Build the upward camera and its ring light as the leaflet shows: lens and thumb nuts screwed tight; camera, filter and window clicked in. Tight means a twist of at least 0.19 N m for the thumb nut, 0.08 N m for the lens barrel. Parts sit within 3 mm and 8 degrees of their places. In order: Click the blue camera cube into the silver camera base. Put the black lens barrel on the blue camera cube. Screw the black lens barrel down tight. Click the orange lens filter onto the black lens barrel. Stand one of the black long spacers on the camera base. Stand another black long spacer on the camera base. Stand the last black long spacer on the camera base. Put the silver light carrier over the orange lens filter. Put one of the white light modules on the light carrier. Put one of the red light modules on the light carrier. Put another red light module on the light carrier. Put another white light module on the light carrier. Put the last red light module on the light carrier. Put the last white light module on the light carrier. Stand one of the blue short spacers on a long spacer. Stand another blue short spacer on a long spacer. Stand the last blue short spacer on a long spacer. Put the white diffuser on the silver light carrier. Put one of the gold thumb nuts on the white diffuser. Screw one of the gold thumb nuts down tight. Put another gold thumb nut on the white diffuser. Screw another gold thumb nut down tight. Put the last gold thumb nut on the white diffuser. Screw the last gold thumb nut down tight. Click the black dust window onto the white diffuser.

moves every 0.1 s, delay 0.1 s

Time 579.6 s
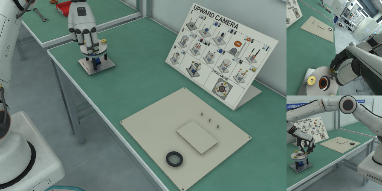C542 R442649488500600500523500403013t517548676i534582677m509583677r486561579l469559572e410563421

R501501498500524500500
R501501498500518500500
R501501498500507500500t514538484
hold
hold
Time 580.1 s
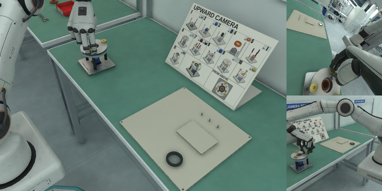C542 R442649488500600500500500400013t518548676i535582677m509583677r486561579l469559572e414567423

R501501498500508500500
R501501497500515500500
R501501497500511500500
hold
R501501498t514538484
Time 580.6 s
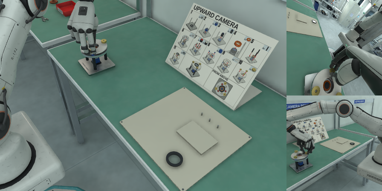C542 R442649488500600500486500401013t519548676i535582677m509583677r486561579l469559572e416569424

hold
R501501498500502500500
R501501498500508500500
R502501497500514500500
R502501497500511500500
